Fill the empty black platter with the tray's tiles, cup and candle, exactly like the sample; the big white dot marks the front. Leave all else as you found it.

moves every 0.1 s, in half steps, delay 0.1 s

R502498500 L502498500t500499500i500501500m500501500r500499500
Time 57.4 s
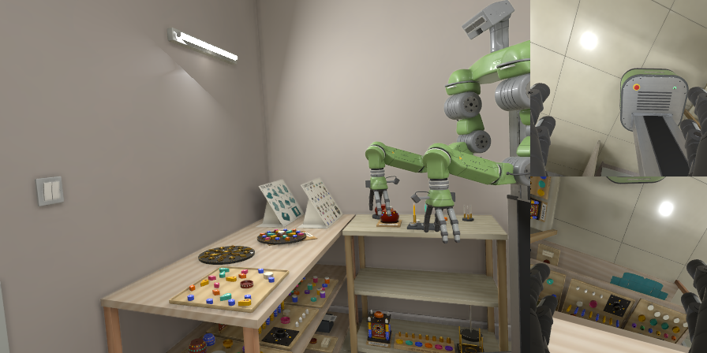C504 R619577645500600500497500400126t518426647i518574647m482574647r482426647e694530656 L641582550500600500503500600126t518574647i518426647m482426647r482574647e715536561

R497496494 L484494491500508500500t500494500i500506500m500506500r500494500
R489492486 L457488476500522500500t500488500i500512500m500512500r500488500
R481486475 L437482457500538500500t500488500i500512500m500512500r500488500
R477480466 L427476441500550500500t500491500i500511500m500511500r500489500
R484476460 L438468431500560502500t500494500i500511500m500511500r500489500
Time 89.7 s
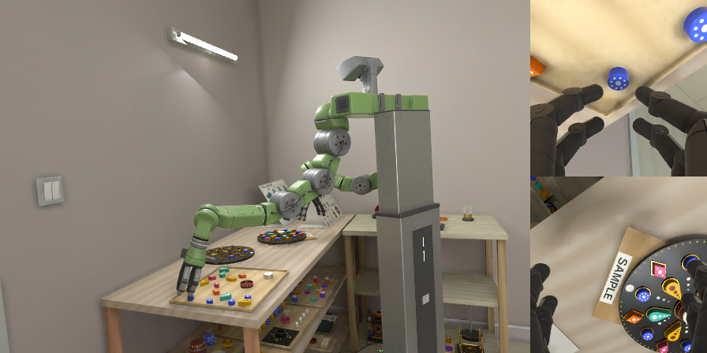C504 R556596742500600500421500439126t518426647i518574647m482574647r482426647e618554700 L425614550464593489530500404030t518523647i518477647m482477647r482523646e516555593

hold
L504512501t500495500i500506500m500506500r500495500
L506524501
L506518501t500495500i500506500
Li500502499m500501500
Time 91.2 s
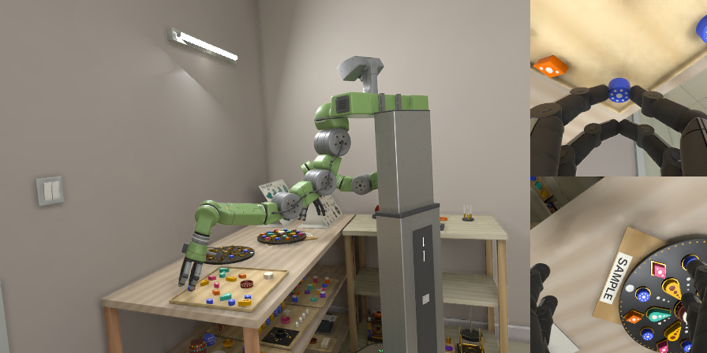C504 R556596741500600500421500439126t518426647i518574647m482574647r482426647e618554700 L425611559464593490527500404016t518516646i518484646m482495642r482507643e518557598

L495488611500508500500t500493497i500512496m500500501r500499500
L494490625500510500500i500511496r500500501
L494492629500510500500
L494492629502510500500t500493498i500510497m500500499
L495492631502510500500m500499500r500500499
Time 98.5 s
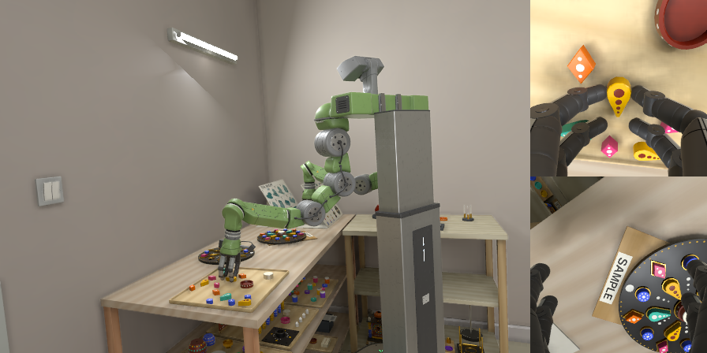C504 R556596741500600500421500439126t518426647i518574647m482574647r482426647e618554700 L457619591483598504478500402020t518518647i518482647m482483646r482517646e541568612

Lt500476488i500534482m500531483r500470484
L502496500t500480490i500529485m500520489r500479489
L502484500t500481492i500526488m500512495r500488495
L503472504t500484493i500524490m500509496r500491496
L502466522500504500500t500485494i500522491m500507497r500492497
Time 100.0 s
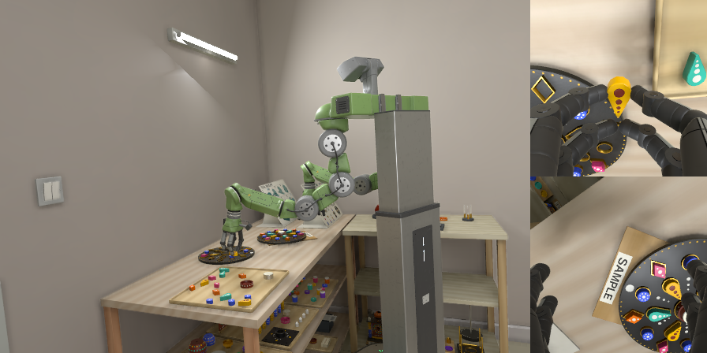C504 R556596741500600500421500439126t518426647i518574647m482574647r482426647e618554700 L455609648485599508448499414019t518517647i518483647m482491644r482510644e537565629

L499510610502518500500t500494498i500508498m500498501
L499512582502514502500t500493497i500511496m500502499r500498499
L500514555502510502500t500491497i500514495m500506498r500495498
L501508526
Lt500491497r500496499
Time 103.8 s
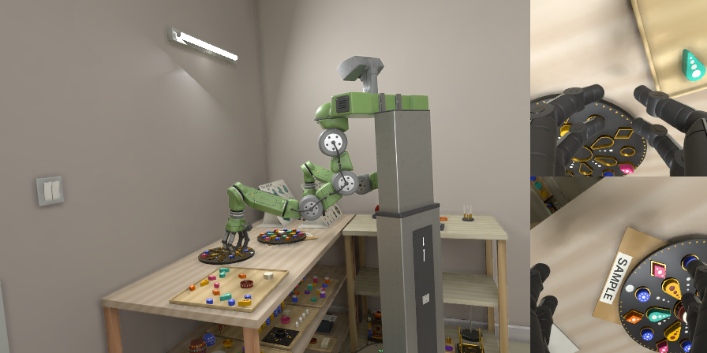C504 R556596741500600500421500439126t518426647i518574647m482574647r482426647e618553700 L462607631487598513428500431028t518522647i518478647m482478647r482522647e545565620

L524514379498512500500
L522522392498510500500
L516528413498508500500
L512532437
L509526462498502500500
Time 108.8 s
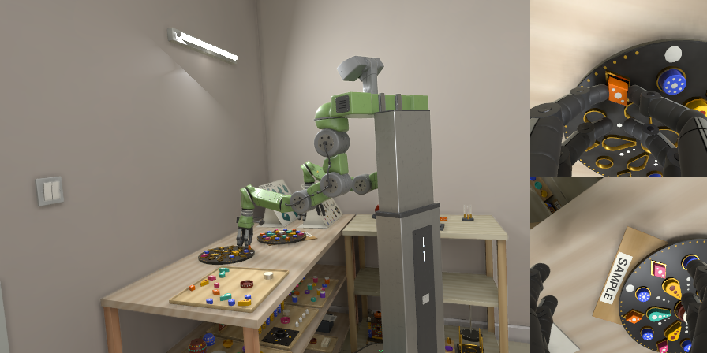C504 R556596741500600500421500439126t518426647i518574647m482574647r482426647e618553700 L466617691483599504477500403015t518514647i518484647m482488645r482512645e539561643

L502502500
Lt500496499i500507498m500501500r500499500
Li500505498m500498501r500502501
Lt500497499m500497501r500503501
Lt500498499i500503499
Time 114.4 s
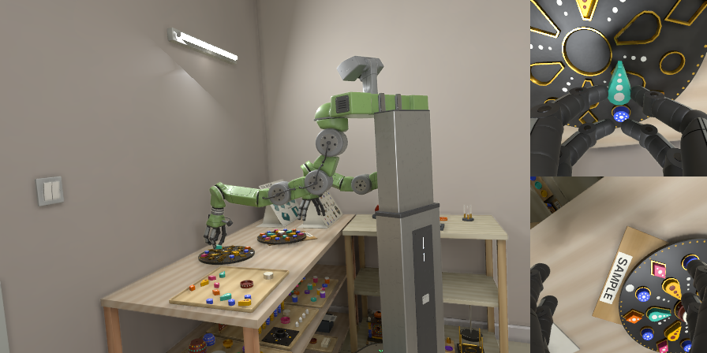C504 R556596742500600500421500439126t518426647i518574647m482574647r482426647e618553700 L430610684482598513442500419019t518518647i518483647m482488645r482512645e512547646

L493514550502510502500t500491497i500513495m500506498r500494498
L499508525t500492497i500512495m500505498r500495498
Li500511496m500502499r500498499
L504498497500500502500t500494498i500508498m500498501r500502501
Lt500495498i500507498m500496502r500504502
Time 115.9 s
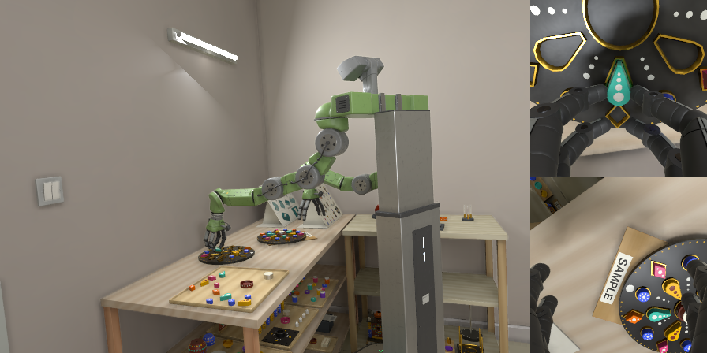C504 R556596741500600500421500439126t518426647i518574647m482574647r482426647e618553700 L429617693482597514437500422019t518517647i518482647m482486646r482514646e509545650

hold
Lt500496499i500507498m500501500r500499500
Lt500499500i500502500m500498501r500502501
L502498498t500501500i500499500m500497501r500503501
Lt500502500i500499500m500496501r500504501
L502498500t500502500i500498500
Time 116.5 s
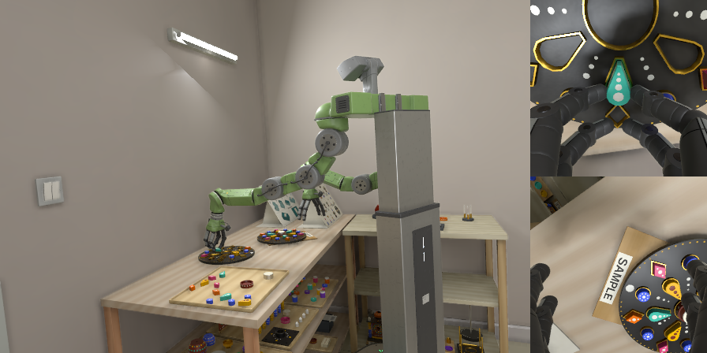C504 R556596741500600500421500439126t518426647i518574647m482574647r482426647e618553700 L429617693482597514437500422021t518518647i518481648m482487645r482513645e509545650

Lt500503500i500498500m500496500r500504500
L504494499t500504500i500496500m500495500r500505500
L504484499t500503500m500495500r500505500
L503474495i500499500m500496501r500505501
L504466479500492502500i500500499m500497501
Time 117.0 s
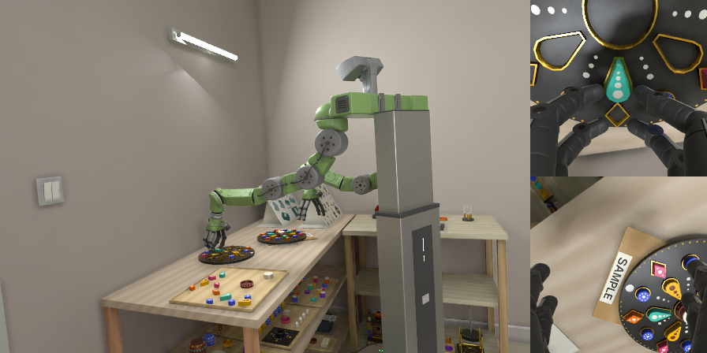C504 R556596741500600500421500439126t518426647i518574647m482574647r482426647e618553700 L428614693482597514437500422030t518522647i518477648m482481646r482519646e509545650

L508466456500486502500i500501499
L508472425502478502500m500498500
L509480400503468504500r500501500
L511486380503460506500
L514488363501456506500
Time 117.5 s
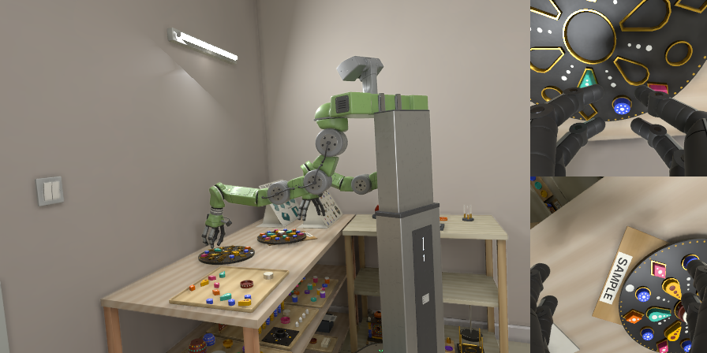C504 R556596741500600500421500439126t518426647i518574647m482574647r482426647e618553700 L430608674476596512455500411029t518522647i518478647m482478646r482521646e519552638

L516492359501454506500e544532445
L514494359501454506500e539528450
L514496359501454506500e532524455
L514500359499454506500
L515506357497454507500
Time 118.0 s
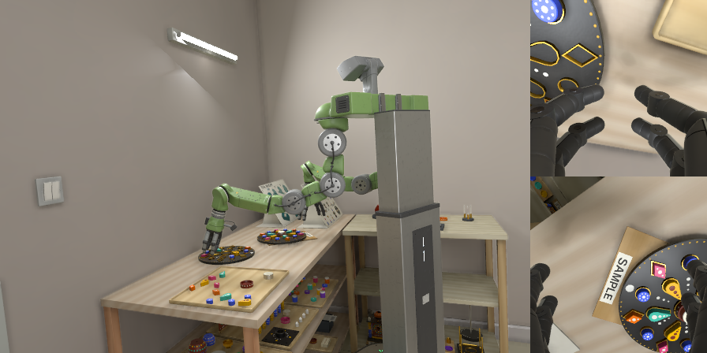C504 R556596741500600500421500439126t518426647i518574647m482574647r482426647e618554700 L433606631467594500501501400029t518522647i518478647m482478646r482522646e530560624

L516512360497454505500
L515518375499458504500
L514522391497464505500
L511528418497474505500
L508528446499482504500
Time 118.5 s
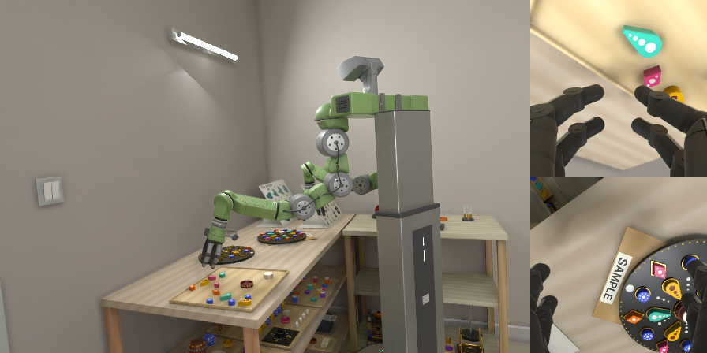C504 R556596741500600500421500439126t518426647i518574647m482574647r482426647e618554700 L437611601466593488534500406029t518522647i518478647m482478646r482522646e535563617

L505518471498490502500
hold
hold
hold
hold
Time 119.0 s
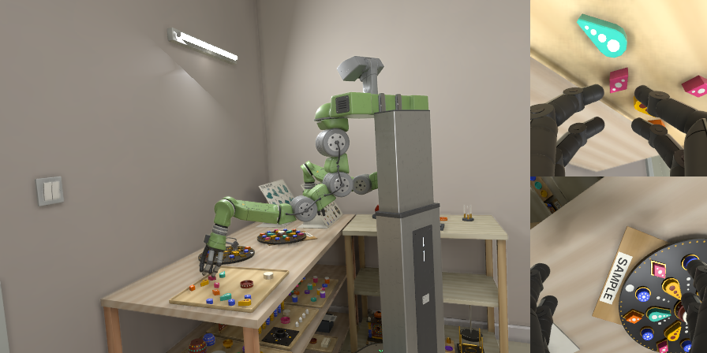C504 R556596741500600500421500439126t518426647i518574647m482574647r482426647e618554700 L437615595465593485540500408029t518522647i518478647m482478646r482522646e535564616

L502512500t500496500i500503500m500502500r500498500
L502524500500502500500t500494500i500505500m500505500r500495500
L502516500t500494500
Lt500495500i500505500m500505500r500495500
Lt500498500i500501500m500501500r500499500
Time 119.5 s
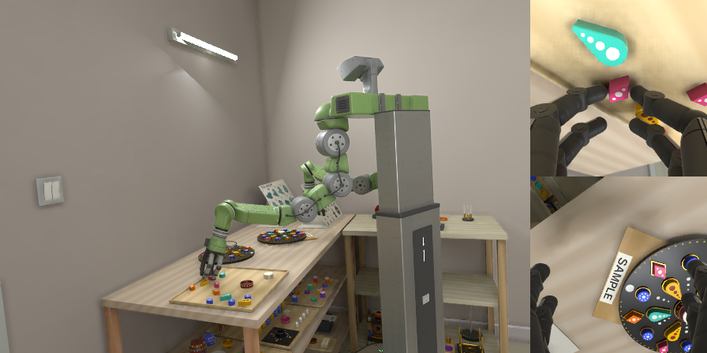C504 R556596741500600500421500439126t518426647i518574647m482574647r482426647e618554700 L437618595465593485539500408019t518517647i518482647m482482646r482518646e535565616

Lt500493497i500510497m500509497r500491497
Lt500487494i500518492m500517493r500483493
Lt500485494i500521491m500519492r500481492
L502486500t500487495i500519492m500512495r500488495
L505472503t500488495i500517493m500507497r500493497
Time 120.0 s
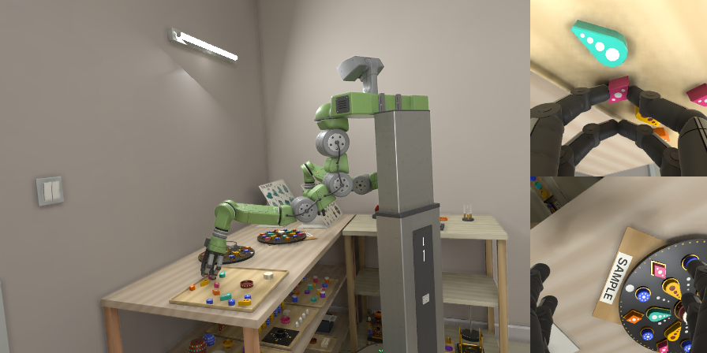C504 R556596741500600500421500439126t518426647i518574647m482574647r482426647e618554700 L437617595465593485539500408013t518513646i518485646m482494642r482506642e535564616

L510464519500504500500t500490496i500515494m500504498r500495498
L515464538500508500500t500492497i500513496m500502500r500498500
L526474560500512500500t500493497i500511496m500501500r500499500
L532480581500516500500t500493498i500510497m500500501r500500501
L537484599500520500500t500495498i500508497m500499500r500501500
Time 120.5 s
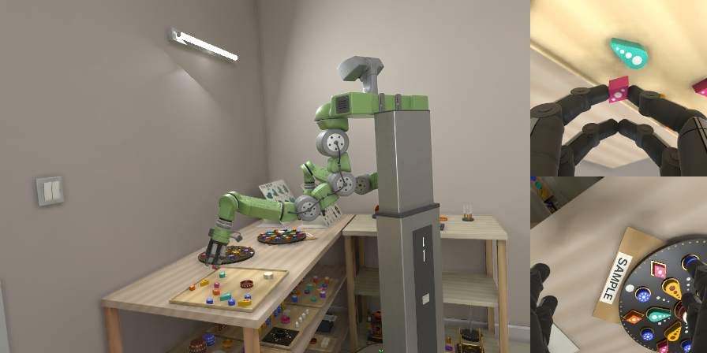C504 R556596741500600500421500439126t518426647i518574647m482574647r482426647e618554700 L442610609464592488531500405014t518514646i518484646m482493643r482507643e541564619

L544488612500522500500i500507498m500497501r500502501
L547492617502524500500t500496498i500505498m500496501r500504501
L547494617502524498500t500497499i500504499m500496502r500504502
L545498618502526498500
L544502614500524500500t500495498i500508497m500501499r500499499
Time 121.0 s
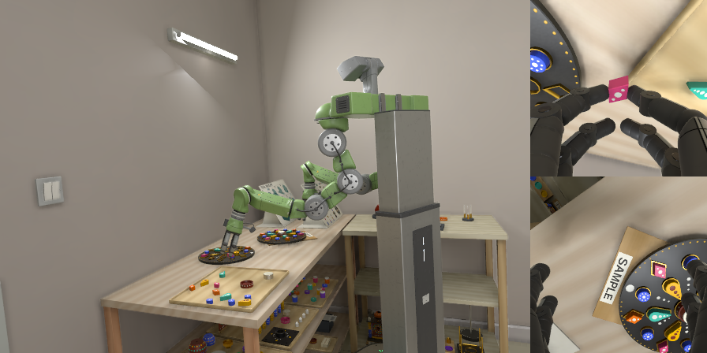C504 R556596741500600500421500439126t518426647i518574647m482574647r482426647e618553700 L453608641462593496509500400015t518515647i518484647m482489645r482511645e551565625

L540508604500522500500
L536512591502520500500m500502499r500498499
L530516570502514500500t500494498i500509497m500502499r500498499
L521516547502510500500t500492497i500512496m500505499r500495499
L511510524t500491497
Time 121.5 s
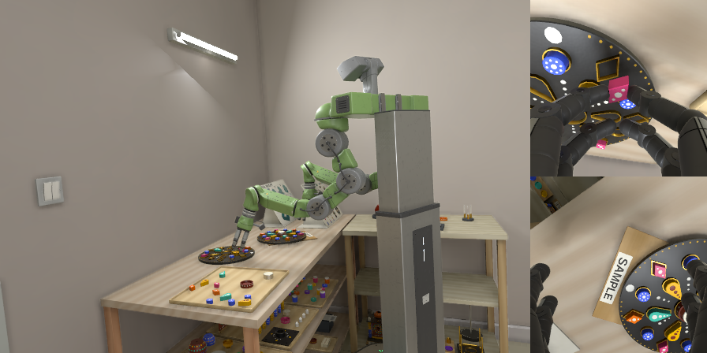C504 R556596742500600500421500439126t518426647i518574647m482574647r482426647e618554700 L462611663462593502493499400014t518514646i518484646m482492644r482508644e554566628

Lt500492497r500497499
Lt500493498i500510497m500501500r500499500
Lt500495499i500508498m500498501r500502501
Lt500497499i500505498m500496501r500504501
L502508498i500504499m500495502r500505502
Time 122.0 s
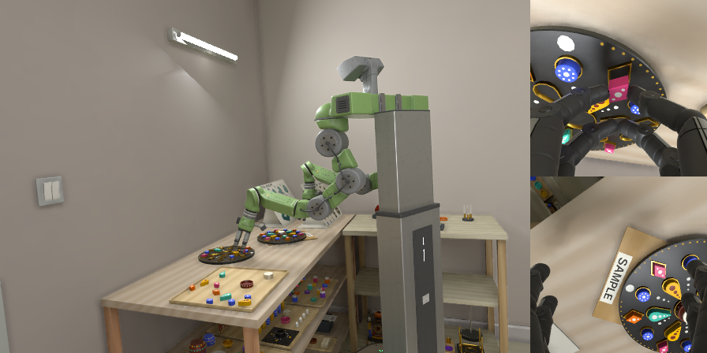C504 R556596741500600500421500439126t518426647i518574647m482574647r482426647e618554700 L462612664462593503493500400014t518514647i518484647m482491644r482508644e554566628

L500516498t500497499r500505501
L500516500t500498499i500503499m500497501
L502514500m500498500
L502510500m500498500r500502500
L502504498t500497499i500504499m500499500r500500501
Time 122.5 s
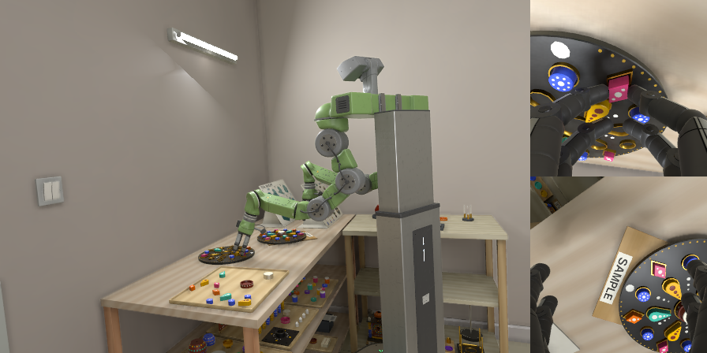C504 R556596741500600500421500439126t518426647i518574647m482574647r482426647e618554700 L462616664462593503493500400015t518515647i518484647m482487646r482513645e554567628

L504502497t500495498i500508497m500503499r500496499
L504500499t500493498i500510497m500507498r500493498
Lm500506498
Li500509497m500503499r500497499
Lt500496498i500506498m500499500r500501500
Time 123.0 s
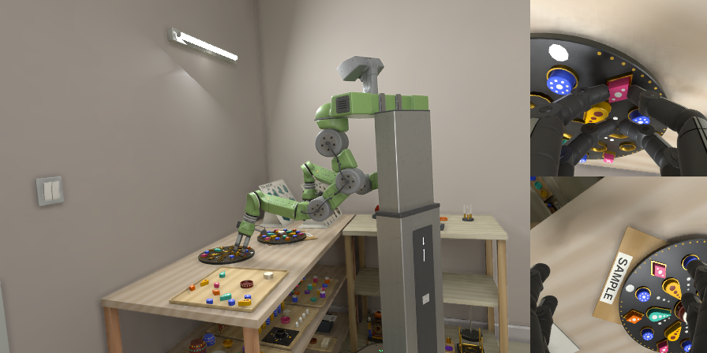C504 R556596741500600500421500439126t518426647i518574647m482574647r482426647e618554700 L462617664462593503493500400014t518514647i518484647m482492644r482507644e554567628

Lt500499499i500502499
L502498500t500501500i500499500
Lt500501500i500499500m500498500r500502500
Lt500502500i500498500m500497500r500503500
L502496500t500503500i500498500m500496501r500504501
L502494500t500506500i500494500m500493501r500508501
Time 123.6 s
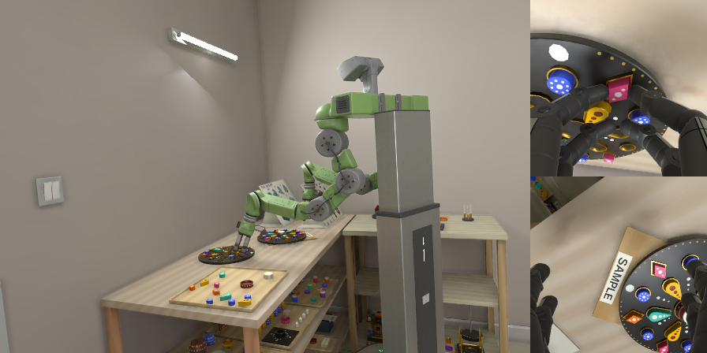C504 R556596741500600500421500439126t518426647i518574647m482574647r482426647e618554700 L462617664462593503493500400018t518516647i518482647m482489644r482510644e554567628

L502486500i500496500m500492502r500508502
L501476496t500503500m500493502r500508502
L498468480m500495501r500505501
L496466458500498500500
L491474431m500498500r500502500
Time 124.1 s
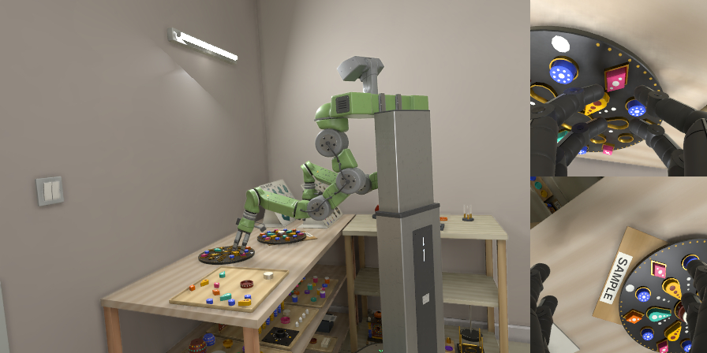C504 R556596742500600500421500439126t518426647i518574647m482574647r482426647e618554700 L462611661462593503493500400028t518522647i518478647m482480646r482520646e555566627

L488482407500496500500e505506483
L485488389500496500500
L482490375500496500500
L481490369498496500500
L481492369498496500500
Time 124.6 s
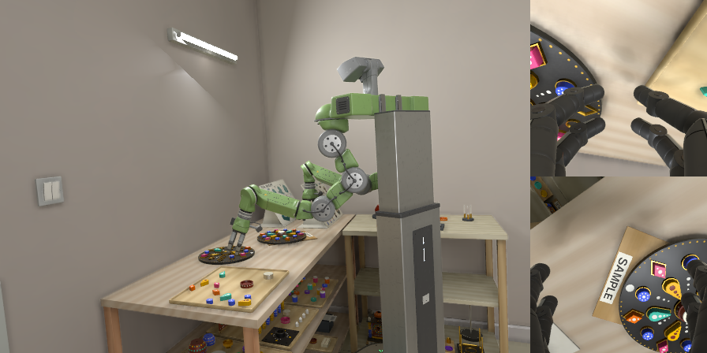C504 R556596741500600500421500439126t518426647i518574647m482574647r482426647e618554700 L457607632462593502496501400028t518522647i518478647m482479646r482521646e555567622

L481494369498494500500
L481496369
L483500369498496500500
L483504369498494500500
L481508371
